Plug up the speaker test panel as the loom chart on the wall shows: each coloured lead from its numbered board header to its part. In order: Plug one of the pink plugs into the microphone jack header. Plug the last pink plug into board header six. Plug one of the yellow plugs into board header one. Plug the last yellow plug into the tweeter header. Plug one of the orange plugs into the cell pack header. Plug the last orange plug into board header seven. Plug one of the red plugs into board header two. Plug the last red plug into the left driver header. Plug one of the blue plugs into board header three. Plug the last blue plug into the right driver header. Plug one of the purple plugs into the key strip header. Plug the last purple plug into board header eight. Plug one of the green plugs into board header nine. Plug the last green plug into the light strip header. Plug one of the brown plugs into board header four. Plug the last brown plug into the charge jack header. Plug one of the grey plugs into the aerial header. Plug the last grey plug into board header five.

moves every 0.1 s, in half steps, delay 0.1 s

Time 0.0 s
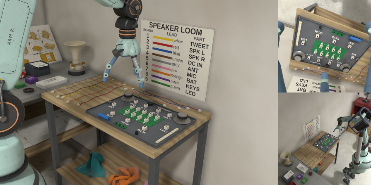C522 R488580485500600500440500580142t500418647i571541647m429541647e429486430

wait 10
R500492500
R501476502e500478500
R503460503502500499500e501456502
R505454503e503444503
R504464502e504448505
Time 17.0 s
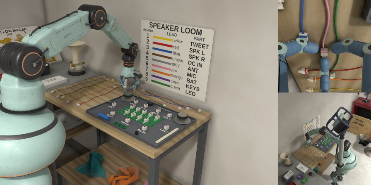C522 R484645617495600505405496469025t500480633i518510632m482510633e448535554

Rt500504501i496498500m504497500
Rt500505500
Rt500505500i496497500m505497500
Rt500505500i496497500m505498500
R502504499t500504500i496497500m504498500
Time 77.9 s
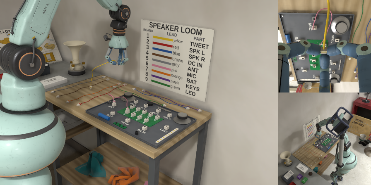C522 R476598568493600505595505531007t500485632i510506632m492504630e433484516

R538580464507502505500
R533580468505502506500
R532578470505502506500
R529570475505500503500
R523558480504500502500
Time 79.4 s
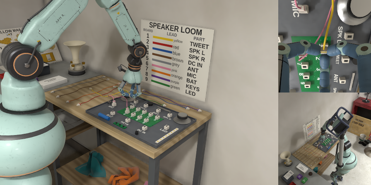C522 R489632557487598512595509530008t500485632i510506632m492505630e454500521

R495546507
R497542503t500507496i490494493m506496495
R500534500500502500500
R503518497
R505506493
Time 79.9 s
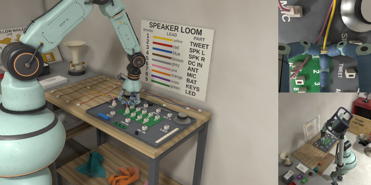C522 R489641557487598512595509529007t500485632i509507632m492505630e458507524

R506500492
R508500493
R506500495
R506500495t500509495i489493491m507496495
R508498493497500497500i487492490m508496494
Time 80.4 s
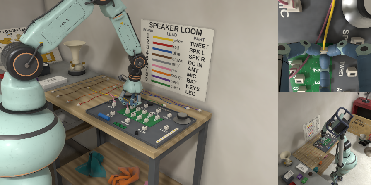C522 R490641556487598512595509529007t500485632i510506633m494504629e459507523

R508498493493500492500t500511494i486491489m508495493
R508496493490500488500m508495493
R508496493487500485500i485491488
R509494495486500483500t500512493
R507494496484500482500
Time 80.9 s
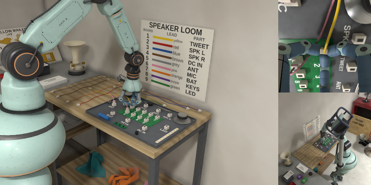C522 R491641555498600502596501529002t500487631i506508631m497502629e455505526

R505496496484500485500t500509496i490490492m505497496
R502498499488500489500t500508496i493490493m504498496
R503498500495500494500t500507496i493490494m503498497
hold
R495500504t500507496i494490494
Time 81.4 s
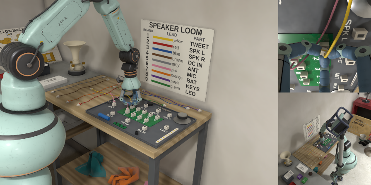C522 R492640554506600494596496529003t500487632i505509631m496502629e453504528

R491500508
R492498507i494491494m504498497
R497494503
R502492499505500506500i495491495
R503490497510500512500
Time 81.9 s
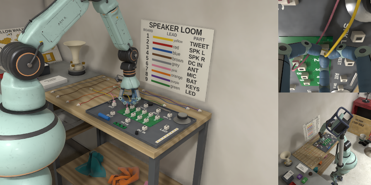C522 R491639555505600496596497529003t500487632i505509632m495503630e452504528

R505490496509500511500t500507497
R506492495
R506496495
R505498496i495491495m503498498
Rt500506496m503499498
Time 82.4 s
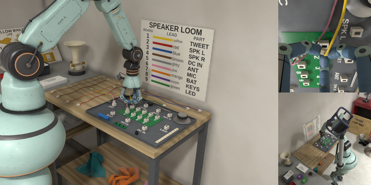C522 R492637554500600500596500529003t500487633i505509632m495503630e454503525

Ri496491496m502499498
Rt500506497i496492496
Ri497492496m502499499
Rt500505497
R494502505m501500499
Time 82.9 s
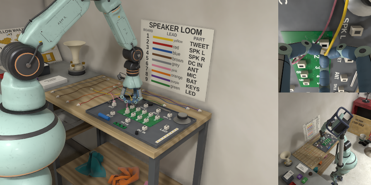C522 R492637554500600500596500529004t500487633i505509632m495503630e454503525

R488502510i497492497
R486504512502500499500t500505497
R489510509
R495518504
R502522499
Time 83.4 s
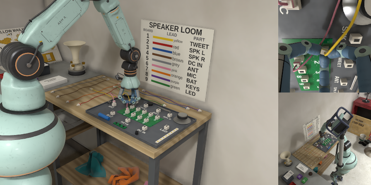C522 R490640556501600500596499529004t500487633i505509633m494503630e453504527

R507514496499500498500
R508504493496500495500
R506500492495500494500
R506500492496500495500
R508502493t500507496i495492495m503499498
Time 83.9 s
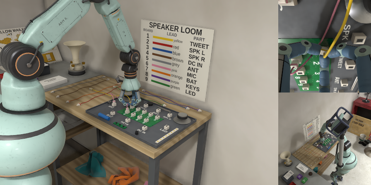C522 R491641555504600497596497529004t500486633i506508633m495503630e454505528

R506502495i494492494
Rt500509495i493492494m504498497
hold
R500500503
R495500507
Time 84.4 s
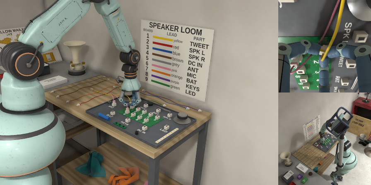C522 R491641554504600497596497529003t500486634i506508632m496501629e454505528

R495498507t500508495i494492495m502500498
R495494504t500506497i496493497m501501500
R498486501501500502500i497493497m500501500
R502480499504500505500t500505497
R505484496504500505500
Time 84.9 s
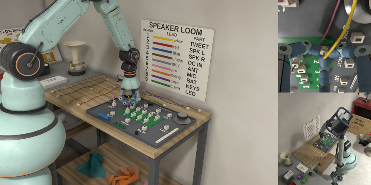C522 R491639555503600499596498529004t500486634i506508633m495502630e453503527

R506490495504500505500i497493497m500501500
R506496495t500505497
R506500495i498494498m500501501
Rt500504497i498494497
hold
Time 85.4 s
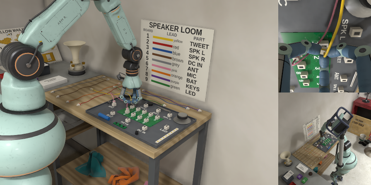C522 R492637554501600500596499529005t500486634i506509634m494503631e453503525

hold
R502500499504494507500
R505502496507486515500
R506504495509484516500
R505504496510484515500
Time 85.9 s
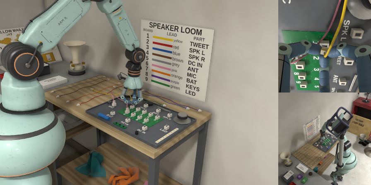C522 R492638554492600504593506537005t500486633i507509633m494503631e457504523

R505506496510484515500
R505508496509484516500
R503506497506490510500
R502504499
R500504500
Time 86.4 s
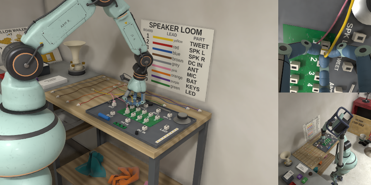C522 R493639553481598509587512547005t500486633i507509633m494503631e461508521

R500504500
R500504500
hold
hold
hold
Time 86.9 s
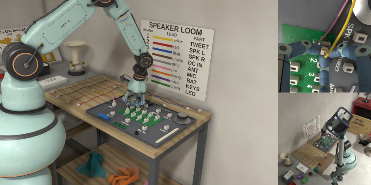C522 R493640553481598509588512547005t500486633i507509633m494503631e461508522

hold
R501502502
hold
R501504502
R500506500i497493497
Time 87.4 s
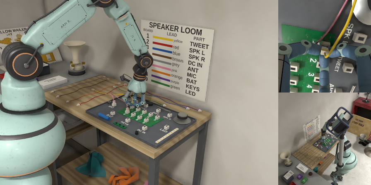C522 R493640553481598509588512547005t500486633i507509633m494503631e461509522

R500506500t500505498m501500499
R500506500i495492496m502499499
Rt500506497i494492495m503499498
R498506501t500507496i494491494m504499497
Ri494491494
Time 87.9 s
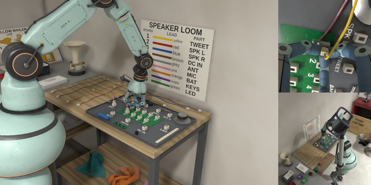C522 R493641553481598509588512547003t500487633i505509633m495502630e462509522

Ri494491494m504499497
Rt500508496i493490494m504498497
hold
hold
hold
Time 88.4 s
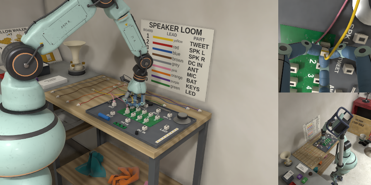C522 R493641553481598509588512547003t500487632i505509632m496502629e462509522

R498506501
hold
hold
R500508500
hold
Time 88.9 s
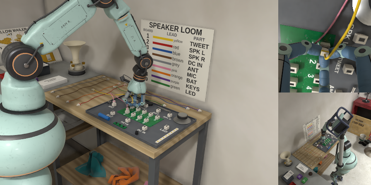C522 R493641553481598509587512547002t500487632i505509632m496502629e462509522

R498510501
hold
hold
R497508500500498497500
R497508500501494492500i493490494m505498497
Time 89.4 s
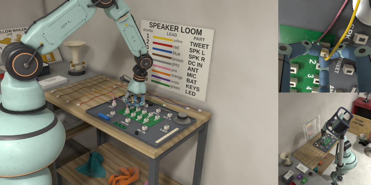C522 R493641553482598510587511548002t500487632i505509632m496502629e462509522

R497508500501494489500t500508496
R497508500501494489500
R497508500502494490500
R497510500501496492500
R497510500499498496500
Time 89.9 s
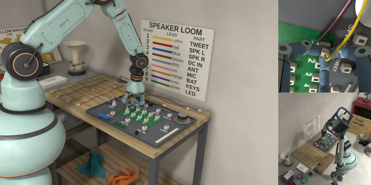C522 R493641553491599510585502552002t500487632i504509632m496502629e459506522

hold
hold
hold
R498510501500502503500t500508496i493489493
hold
R497508500500500500500
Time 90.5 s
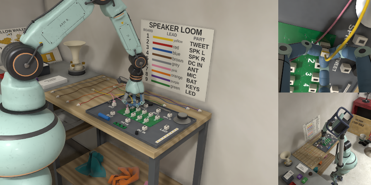C522 R493641553491599510585503552002t500487631i504509632m496502629e459507522

Rt500509496i492489493m506497496
hold
hold
R498510501498494501500
R498510501498488501500
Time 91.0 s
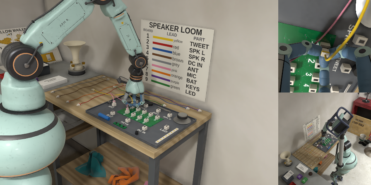C522 R493641553491599510584502554002t500488631i504509632m496502629e459507523

R498510501500486500500
R498510501500486500500
R498512501
R497512500500500500500
R499514498500504500500
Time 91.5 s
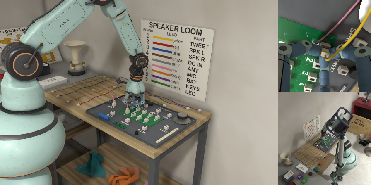C522 R493641553490599509580502560002t500488631i504510631m496502629e459507523

R500514500500504500500
hold
hold
R497514500493500495500
R497514500488500489500
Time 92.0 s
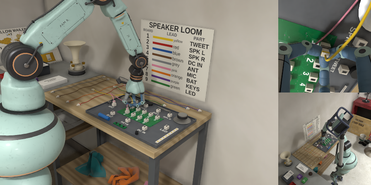C522 R493642553492599508581502559002t500488631i504509631m496502629e459507523

R496514501487500488500
R497514503487500488500t500509496i492488492m507497495
R496512501487500488500
R497512503487500488500
Ri491488492m507496495
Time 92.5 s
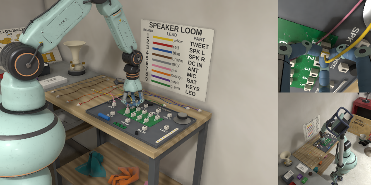C522 R493642553504600496581499559002t500488631i503509631m496502629e455506528

R498512501497500497500
Rt500510495i491487492
Rm508496494
Rt500509496i492488493m507497495
R500506500503500503500t500508497i493489494m506497497
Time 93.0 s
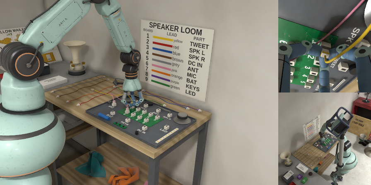C522 R493642553505600495581499559002t500488631i503509631m495502629e454506528

R500502500505500506500t500507497i494489495m505498497
R503500500505500506500t500507497i495490495m504498497
R503502500505500506500m504499498
Rt500507497i495490495m503499498
Ri496491495
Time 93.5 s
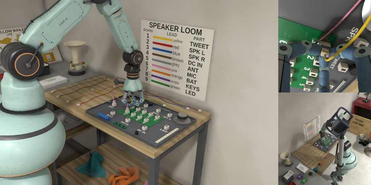C522 R493641553501600499581500559003t500487632i504509632m495502630e456506526

Rt500506497i496491496
Rm502500499
R500500500i497491496
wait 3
Rt500506497i496492496
Rt500504497i499493496m500501499
Rt500500499i504497499m495504501
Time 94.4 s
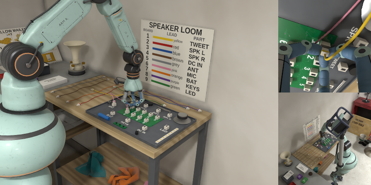C522 R493641553501600499581500559003t500487633i504509633m495502630e455505526

Rt500496500i509500500m491506502
Rt500496500i510500501m491506503
Rt500497500i509501501m494504502
Rt500498500i507500500
Rt500499500i503500500
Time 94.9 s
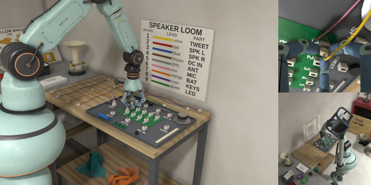C522 R493641553501600499581500559019t500482633i516509633m485509633e456505526

Ri500499500
hold
Rt500501500
Ri499500500
R500502500
R500500500499510498500
R499496498499522496500
R497494500499528496500
